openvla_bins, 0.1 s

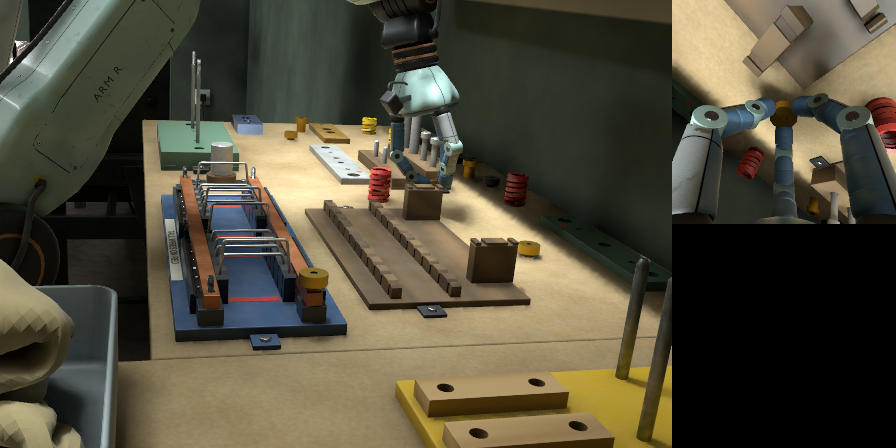R 138 -63 1090, 20 96 18, -46 -7 88, 19, tips 0 -17 146, 15 8 146, -16 9 146. Base. Camera 304, 7 -95 -30

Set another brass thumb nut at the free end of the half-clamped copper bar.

110 123 126 125 109 128 8 128 128 128 128 128 128 128 128 128 128 128 128
